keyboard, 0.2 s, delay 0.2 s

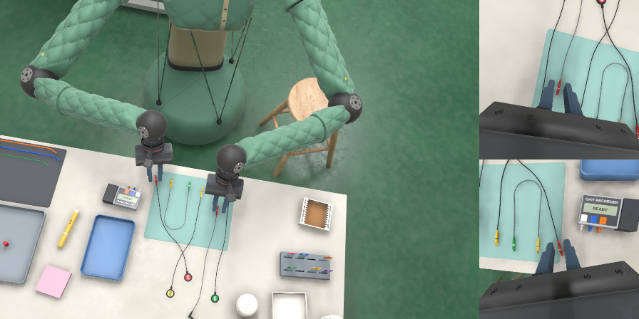R -57 1423 565, 6 91 -41, -99 0 -15, 20. L 151 1425 473, -5 91 -42, -99 0 13, 19. Camera 1465, 14 90 41, 99 -15 0

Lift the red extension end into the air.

-
